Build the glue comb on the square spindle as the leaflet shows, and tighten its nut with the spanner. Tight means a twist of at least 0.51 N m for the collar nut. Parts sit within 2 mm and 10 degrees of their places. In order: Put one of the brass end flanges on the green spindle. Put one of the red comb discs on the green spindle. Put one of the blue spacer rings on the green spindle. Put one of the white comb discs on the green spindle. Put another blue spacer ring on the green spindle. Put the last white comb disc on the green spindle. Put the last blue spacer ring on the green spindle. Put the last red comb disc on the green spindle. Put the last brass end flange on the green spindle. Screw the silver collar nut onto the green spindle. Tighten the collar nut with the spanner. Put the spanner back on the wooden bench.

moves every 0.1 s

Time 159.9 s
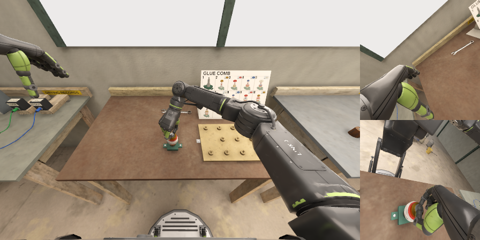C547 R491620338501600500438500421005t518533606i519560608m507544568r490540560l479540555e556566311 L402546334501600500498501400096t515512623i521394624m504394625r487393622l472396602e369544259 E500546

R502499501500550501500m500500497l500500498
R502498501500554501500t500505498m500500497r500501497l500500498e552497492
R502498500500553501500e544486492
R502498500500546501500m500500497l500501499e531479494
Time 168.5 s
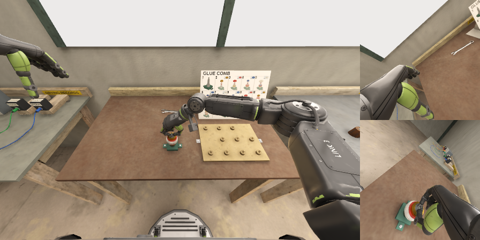C547 R491621338501600500401501513004t518534606i518562609m507544564r490541558l478541553e582559307 L402546334500600500498500400096t515512623i521394624m504394625r487393622l472396602e369545259 E500546

R501498498500534501500e505487499 Le500501501
R501498498499533501500e503501499 Le500500501
R501499498499535501500r499501499
R501499498499539501500
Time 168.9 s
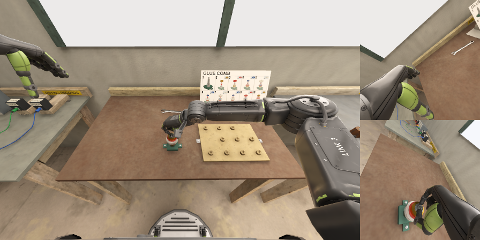C547 R491621338501600500419501559005t518534606i519562608m507545563r490542557l478542551e583556306 L402546334501600500498500400096t515512623i521394624m504394625r487393622l472396602e369545259 E500546

R501499498500542501500
R500499499500546500500
R500499499499552500500e463509510
R501499499499555500500
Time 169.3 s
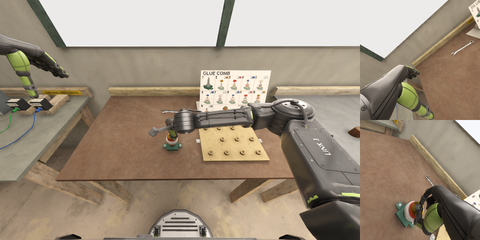C547 R490621338500600500475500597005t518533606i519561608m507545563r490542556l478542551e573561309 L402546334500600501498501400096t515512623i521394624m504394625r487393622l472396602e369545260 E500546

R501500499499555500500e452511507
R501500499499555500500
R501500499499555499500e449505501
R501501499498555499500e452497499
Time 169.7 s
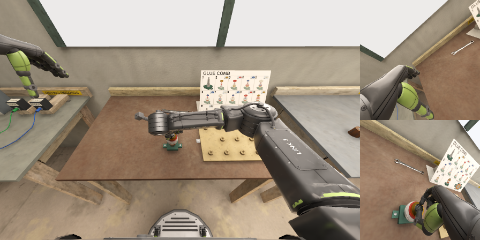C547 R491621339499600500554500584005t518533606i519561607m507545563r490542556l478542551e553565312 L402546334500600501498501400096t515512623i521394624m504394625r487393622l472396602e369545260 E500546

R502501499499555500500e455497497
R502501499499555500500e457491496
R502501499498554499500e461484494
R502501499498537500500e475488495
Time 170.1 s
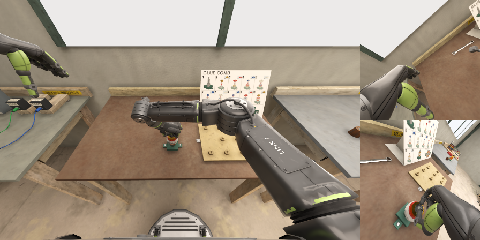C547 R491620339500600501598500519005t517533606i519561607m507545563r490542556l478542551e537560311 L402545334501600500498501400096t515512623i521394624m504394625r487393622l472396602e369545261 E500546

R502501499499515500500
hold
hold
R502501499499499500500t501506498i500495498r500501500
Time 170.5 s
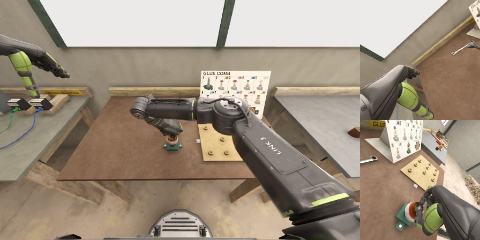C547 R491621339500600501600500506005t517533606i519561607m507545563r490542556l478542551e534559310 L402546334500600500498500400096t515512623i521394624m504394625r487393622l472396602e369545260 E500546

R502502499499495500500t501502499i500498499
R502502499499484500500t500499500i500501500r500499500
R502501498499471499500t500497500i500503500r500499500e515502503
R502501498499458499500t500495500i500505500e525504504
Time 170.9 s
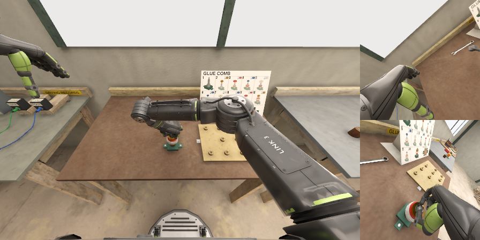C547 R491621339500600501596500529007t517531606i518562607m507545563r490542556l478542551e538559311 L402546334501600500498500400096t515512623i521394624m504394625r487393622l472396602e369545260 E500546

R501500497499451500500t499492501i499507500m500499504r500500503l500499503e531504505
R500498498500448500500m500499506r500499504 Le500501499
R501498498501448500500t500497500m500500506r500498504l501498506e540498502
R500496498501448500500m500500506r500499505 Le500498500
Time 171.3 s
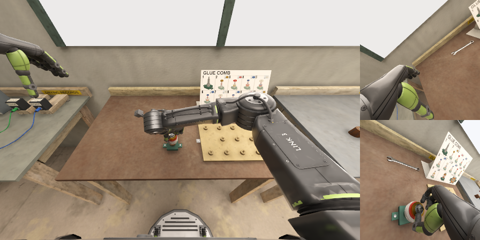C547 R491621339500600500549500587018t517524607i518569607m507544568r490540560l478540555e554559312 L402546334500600501498501400096t515512623i521394624m504394625r487393622l472396602e369544259 E500546

R500499498501448500500t500501500m500500505r500500504l500500503e543492498
R501500498501448500500t500501500m500499504r500501503l500500502
R501497499501448500500r500500502l500500502e543488493
R501498499500449500500r500500502
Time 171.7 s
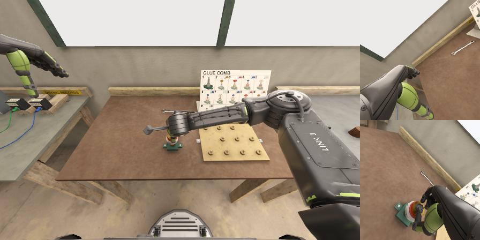C547 R491621338501600500472500596017t517525606i517569607m507543574r490540565l478539559e572554310 L402545334501600500498500400096t515512623i521394624m504394625r487393622l472396602e369545260 E500546

R501498499500451500500
R502499500500458500500
R501499500500465501500e510487496
R501499500500469501500
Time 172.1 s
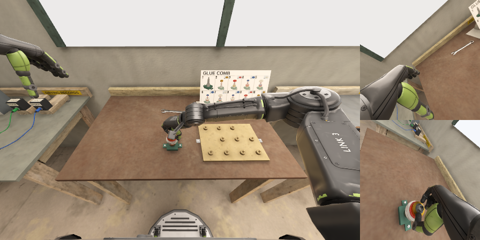C547 R490621338501600500420501560016t517525606i517569607m507543574r490540566l478540559e581549307 L402546334500600500498500400096t515512623i521394624m504394625r487393622l472396602e368545260 E500546

R501498500500470500500
R501498501501470500500
R501499500501470500500e500529500
R502499500500469500500e498542500
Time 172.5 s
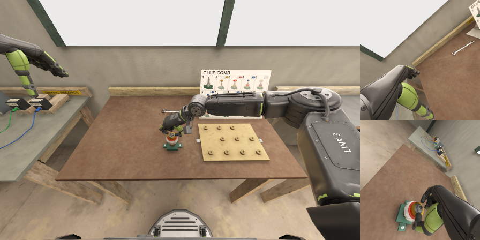C547 R490621338501600500402501520016t517525606i517569607m507543574r490540566l478540559e582553307 L402545334501600501498501400096t515512623i521394624m504394625r487393622l472396602e369545260 E500546

R502500499500463500500e487546501
R502500499501457500500
R501500499501452500500
R500499499501450499500
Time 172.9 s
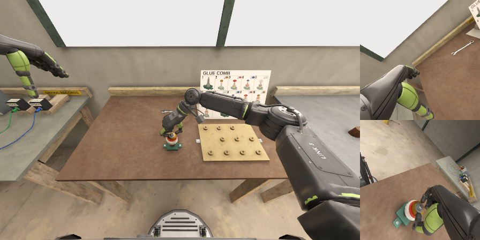C547 R491621338500600500409500459016t517525606i517569607m507543574r490540566l478540559e572567308 L402546334500600500498500400096t515512623i521394624m504394625r487393622l472396602e368545259 E500546

R500500498501448499500
R501500498501447499500e440492505
R502499498501462499500
R502498499501484499500
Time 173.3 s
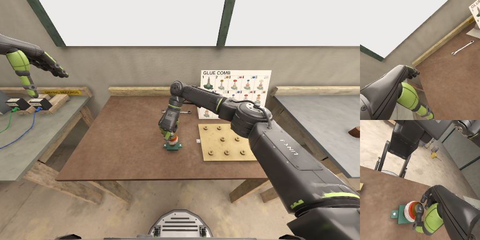C547 R491621338499600499457499410016t517525606i517569607m507543574r490540566l478540559e552566311 L402546333501600500498500400096t515512623i521394624m504394625r487393622l472396602e369545259 E500546

hold
R503499500500500500500
R502499499500500500500
Rt501502500i500498501
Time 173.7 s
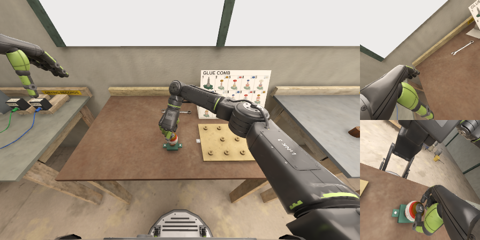C547 R491621338500600499459499409016t517525606i517569607m507543574r490540566l478540559e550566311 L402545334500600501498501400096t515512623i521394624m504394625r487393622l472396602e369545260 E500546

Rt501505500i500496501
Ri500495500
Ri500495500
Rt500502500i501495500
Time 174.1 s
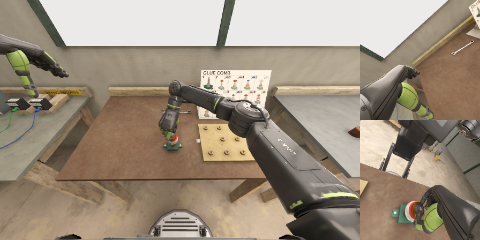C547 R491621338500600500459500409009t518530606i518564608m507543574r490540566l478540559e550566311 L402545334501600500498500400096t515512623i521394624m504394625r487393622l472396602e369545260 E500546

Ri501495500
Rt500502500i500500499
Rt500503500i500501500
Rt500504500i500501500
Rt500504500
Rt500500499i500498499
Rt500502498i500495498m500500498r500500498l501500499
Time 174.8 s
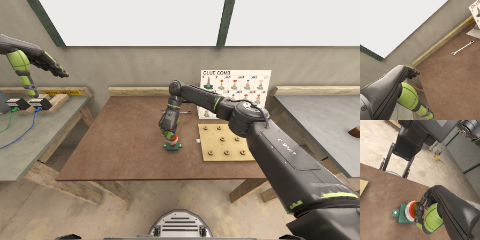C547 R491621338500600500459500409004t518533606i518562608m507543574r490540566l478540559e550565311 L402545334500600500498500400096t515512623i521394624m504394625r487393622l472396602e369545260 E500546

Rt500504497i501492496m500500497r500500497l501500497
R501499499500505500500t501505497m500500497r500500497
R500499499500514500500t501506498m500500497r500500497l501500497
R500499500500529500500m500500497r500500497e530501499
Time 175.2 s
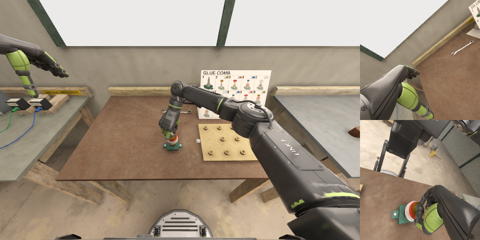C547 R491621338501600500446500416004t518533606i518561608m507543570r490540562l479540556e553566311 L402545334501600501498501400096t515512623i521394624m504394625r487393622l472396602e369545260 E500546

R501499500500544501500m500500497r500500497l500500498
R501499500500552501500m500500497r500500497l500500498e554500493
R501499500500554501500
R501498500500549501500m500500497r500501498l500501498e539485492
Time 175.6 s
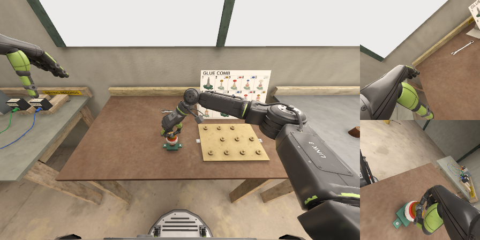C547 R490621338501600500403501476004t518534606i518562608m507543566r490540559l479540553e574566309 L402546334500600500498500400096t515512623i521394624m504394625r487393622l472396602e369545260 E500546

R501498500500542501500
R500498500500538501500e515477497
R500499500500535501500t500506497m500501498r500501498l500501499
R501499499500533501500e504486499
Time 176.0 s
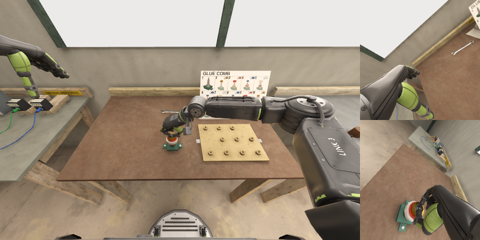C547 R490622338501600500405501531005t518533606i518561608m507544563r490541557l478541552e582557307 L402546334501600501498501400096t515512623i521394624m504394625r487393622l472396602e368545259 E500546

R501499498499532501500e503505499 Le501504504
R501499498499533501500m500501499r499502499e500518499 Le500499500
R501499499499538500500
R501499499500542500500
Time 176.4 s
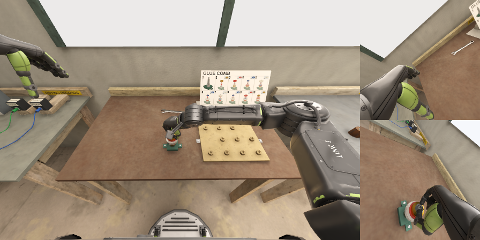C547 R490621338501600500434501575005t518533606i518562608m507545562r490543556l478542551e582560306 L402546334500600500498500400096t515512623i521394624m504394625r487393622l472396602e369545259 E500546

R501500499500546501500
R501500499499551501500
R501500500499554501500e456510509
R501500500499556500500
